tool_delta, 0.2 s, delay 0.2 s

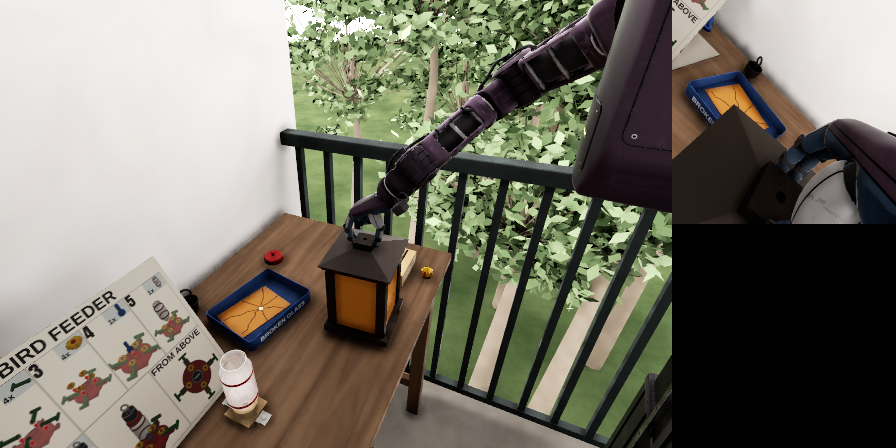R 44 464 673, 0 100 0, -92 1 40, 34, tips 12 15 104, 20 61 105, 5 62 105, -8 35 47, -18 35 43. Base. Camera 1450, -2 53 85, 100 4 0

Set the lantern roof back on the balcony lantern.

R500500507500500500485t504537486i498481495m499482493r500500500l500500500
